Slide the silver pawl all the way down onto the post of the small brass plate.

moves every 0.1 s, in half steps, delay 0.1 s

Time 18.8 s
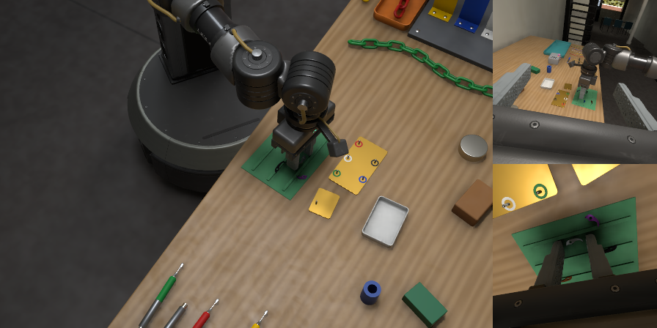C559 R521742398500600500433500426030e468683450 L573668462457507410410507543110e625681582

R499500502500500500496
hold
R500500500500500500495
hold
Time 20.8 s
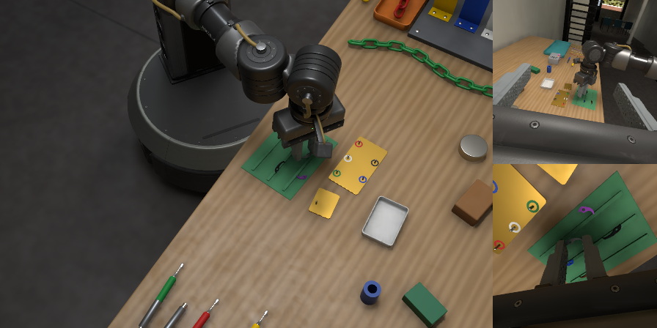C559 R523739399500600500406500465021e470683451 L573668462457507410410507543110e625681582

R510504503498536499500
R508508502498536499500
R505508503500530500500
R504506502500522500500
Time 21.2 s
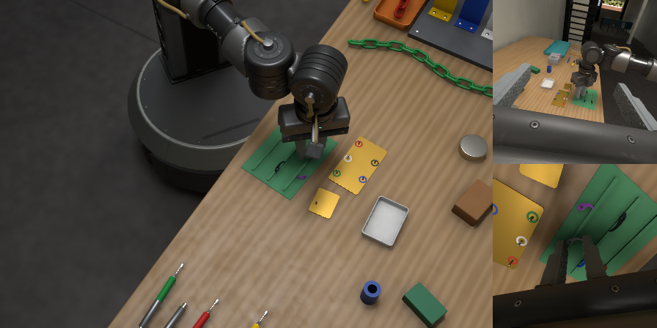C559 R525741400500600500401500489021e471684453 L573668462457507410410507543110e625681582

R502504501500512500500
R500504500500508500500
hold
hold
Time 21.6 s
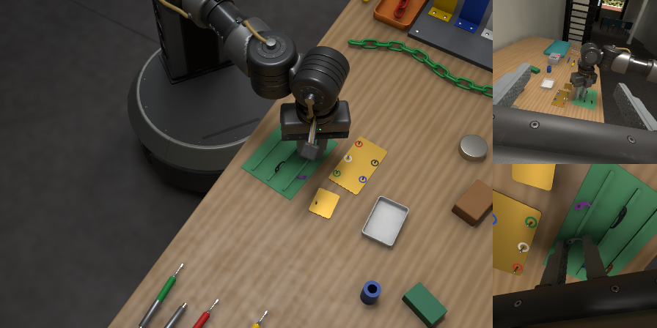C559 R525741400500600500400500496021e471685453 L573668462457507410410507543110e625681582

hold
R500500500500500500510
R500500500500500500509
hold
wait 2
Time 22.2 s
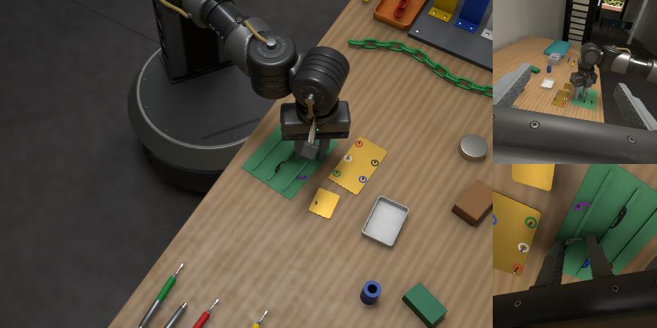C559 R525741400500600500400500496030e471685453 L573668462457507410410507543110e625681582

hold
R500498500496500500500
R499496497488500501500
R498496495478500500500
R498496495470500498500
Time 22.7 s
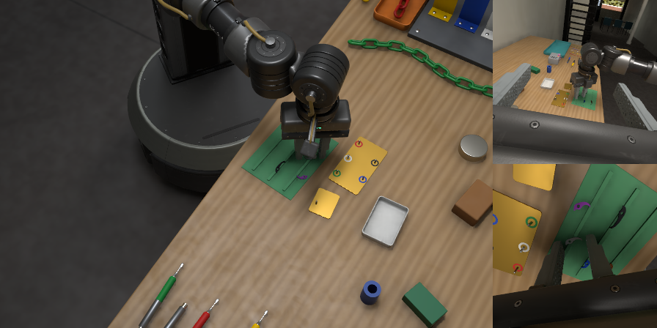C559 R525741399500600494400500496030e470691455 L573669462457507410410507543110e625681582

R498496495462500498500
R499496493460500499500
R499498493458500498500
R501500494458498498500
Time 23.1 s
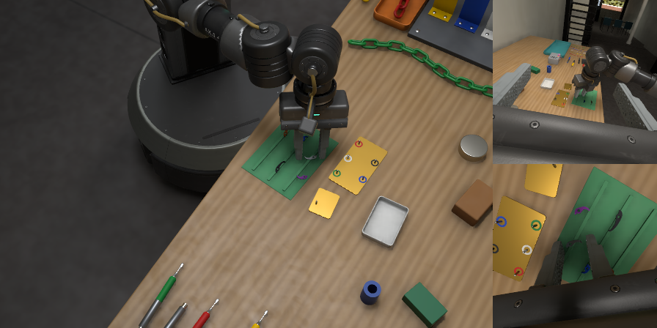C559 R525740398501595469400500496030e464705459 L573668462457507410410507543110e625681582

R501500494461498498500
R500500496461498498500
R499500497462500498500
R498500499465500498500
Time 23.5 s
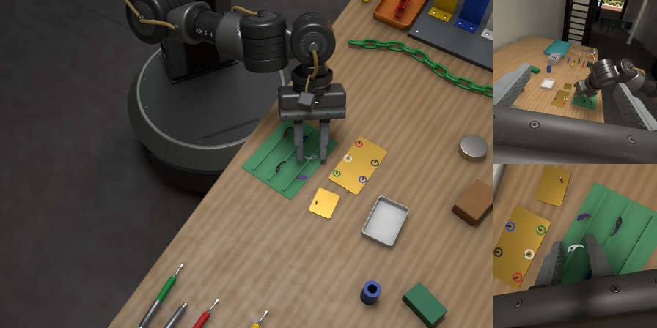C559 R526740397503582443400500495030e455711456 L573668462457507410410507543110e625681582

R500500500474500498500
R500502500482498500500
hold
hold
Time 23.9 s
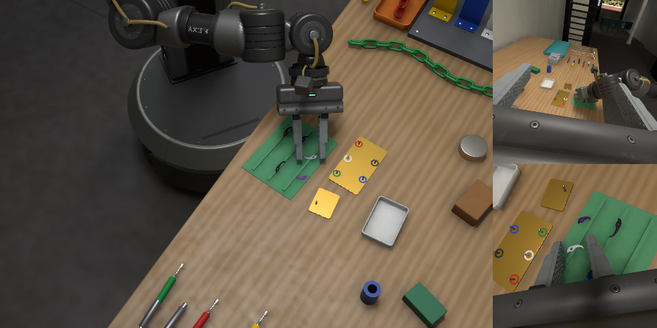C559 R526740397504571430400500494030e450710453 L573668462457507410410507543110e625681582

hold
R498500499500498500495
R498498499500494500500
R500498500500494500493
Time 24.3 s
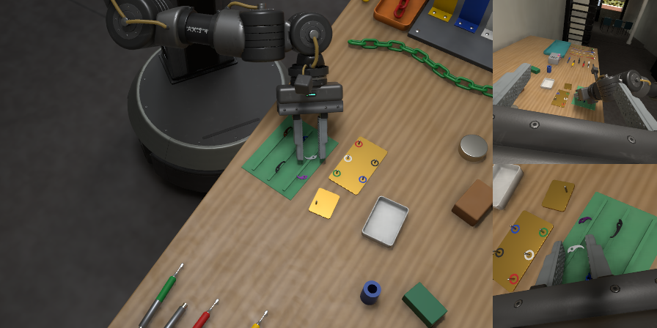C559 R525740397505571430400500493025e449710453 L573668462457507410410507543110e625681582

hold
hold
R500500500500500500496
hold
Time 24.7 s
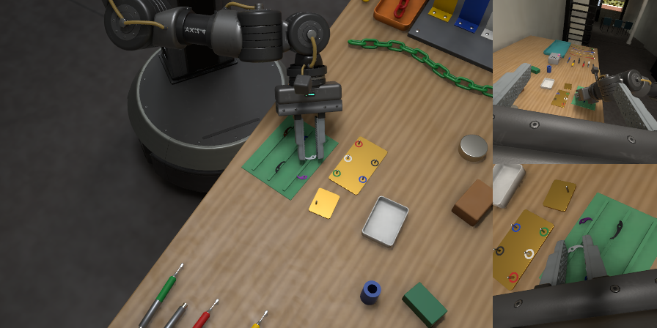C559 R526740397506571430400500491021e449710453 L573668462457507410410507543110e625681582

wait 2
R501490498500498500500
R500480496500494500500
R501466485500488500500
R500462470500484500500
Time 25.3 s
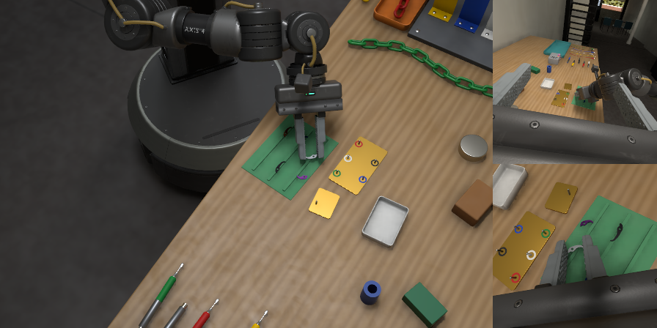C559 R526737396508571430401500488021e449710452 L573668462457507410410507543110e625681582

R501470446500478500500
R499488428500476500500e480472474
R500502423498476499500e480470474
R499510436498480499500
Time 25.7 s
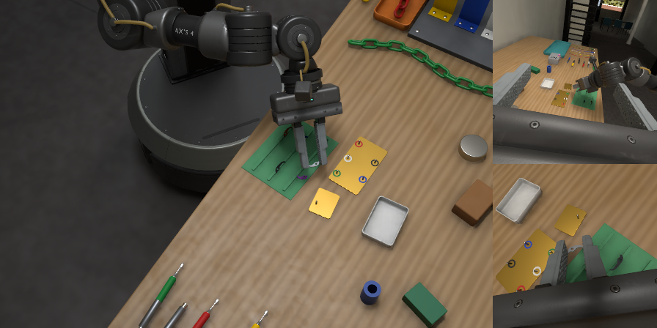C559 R526733385518571432404500474021e446704448 L573668463457507410410507543110e625681582

R500510453498484499500
R498508465500488500500
R499506479500492500500
R500504491
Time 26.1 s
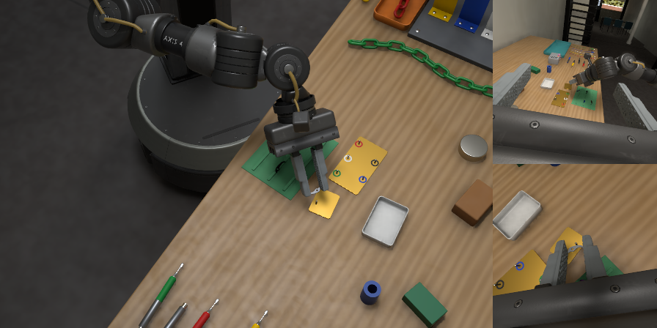C559 R526735376525571434407499464021e445701445 L573668462457507410410507543110e625681582

R500502496
hold
hold
hold
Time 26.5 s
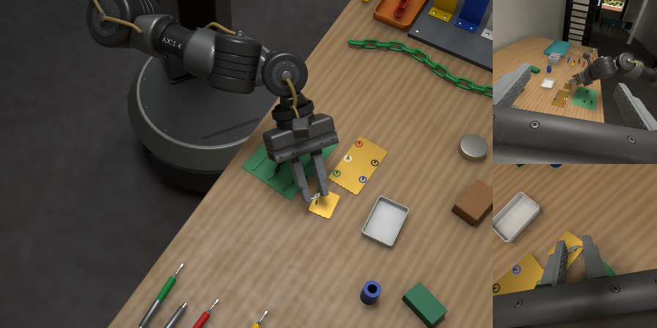C559 R526735375526571434407500463021e445700445 L573668462457507410410507543110e625681582

R499500497
R500500496
R500502496
R501506498
R501508498
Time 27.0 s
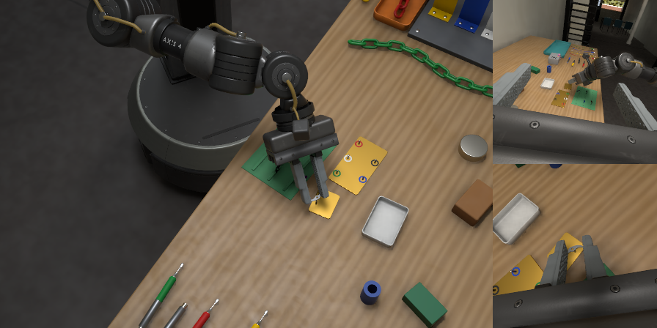C559 R526736374526571434407499463021e445700445 L573668462457507410410507543110e625681582

R500506500
R500504500
hold
hold
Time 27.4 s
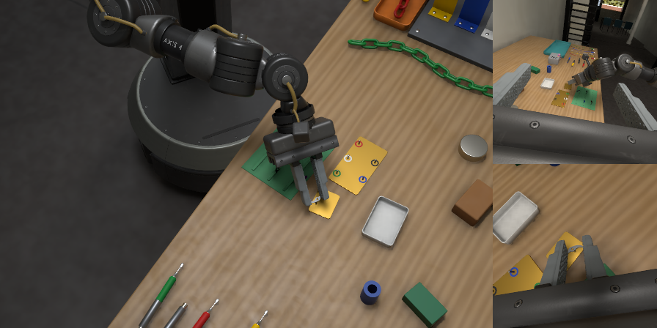C559 R526737374526571434407500463021e445700445 L573668462457507410410507543110e625681582

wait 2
R498502499
R498504499
hold
R499504502
R499504502
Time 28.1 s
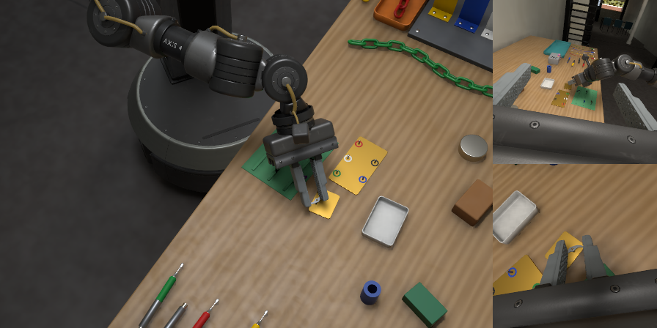C559 R526737374526571434407500463021e445700445 L573668462457507410410507543110e625681582

R500506500
R500506500
R500506500
R500506500
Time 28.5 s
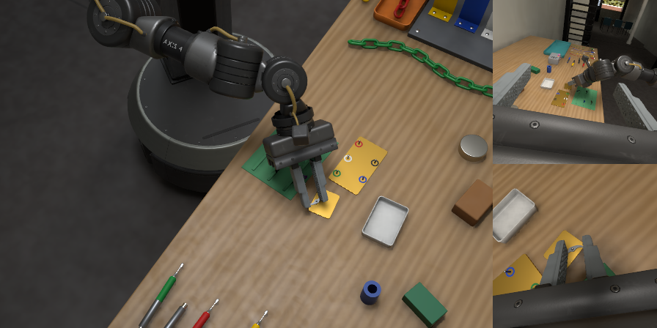C559 R526739374526571434407499463021e445701445 L573668462457507410410507543110e625681582

R500506500
R500506500
hold
R500500500500498500500
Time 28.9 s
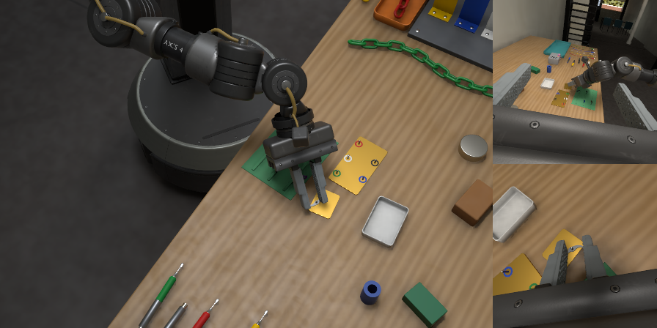C559 R526740374526571434407500463021e445701445 L573668462457507410410507543110e625681582

hold
hold
R498500499500500500510
R498500499500500500505
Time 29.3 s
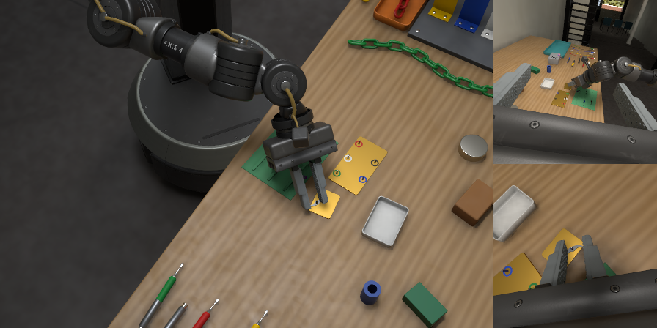C559 R526740374526571434407500462021e444701445 L573668462457507410410507543110e625681582

hold
hold
R500498500
R504494500
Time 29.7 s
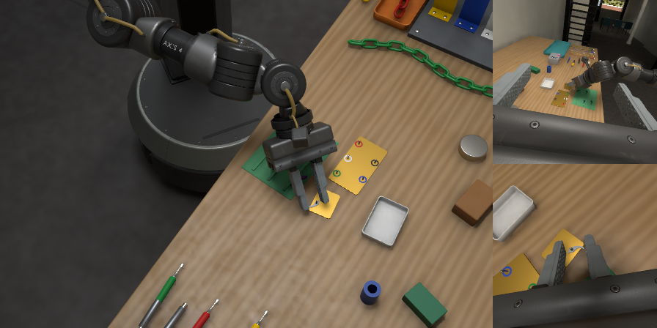C559 R526740374526571434407500462026e444701445 L573668462457507410410507543110e625681582

R509488500
R507490499501500498500
R503494499
hold
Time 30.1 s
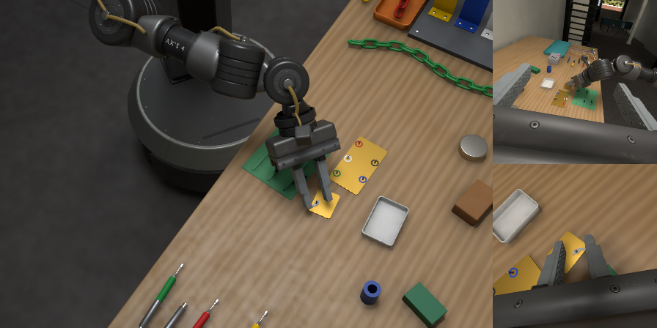C559 R527738373527571435407500462026e446700445 L573668463457507410410507543110e625681582

hold
R499500502500500500481
hold
hold
hold
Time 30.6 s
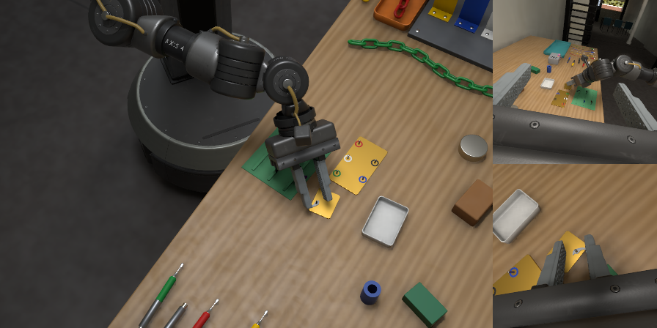C559 R527738374527571435407500462017e445700445 L573668462457507410410507543110e625681582

hold
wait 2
R500502500
R500504500
R500506500
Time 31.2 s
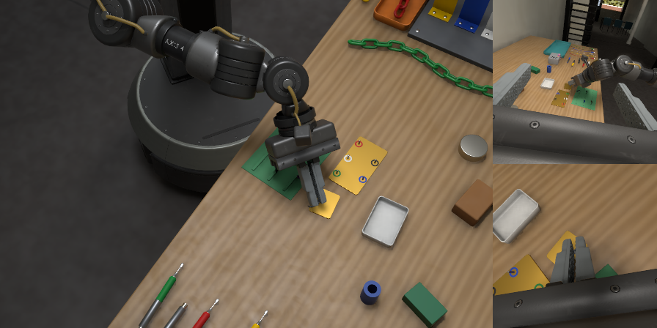C559 R527738374527571435407500462005e446700445 L573668462457507410410507543110e625681582

R500506500
R500504500
R500504500
hold
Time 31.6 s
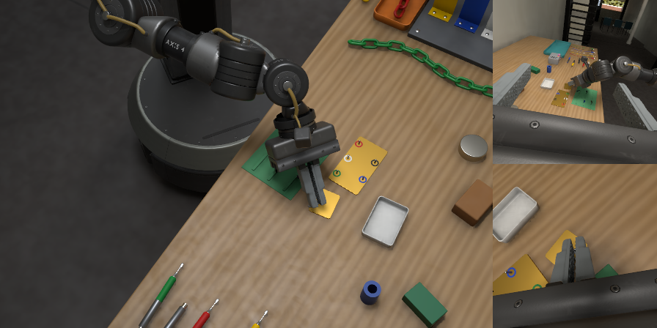C559 R527740374527571435407500462005e446700445 L573668462457507410410507543110e625681582

hold
R500498500
R499492502500500500505
R498484504
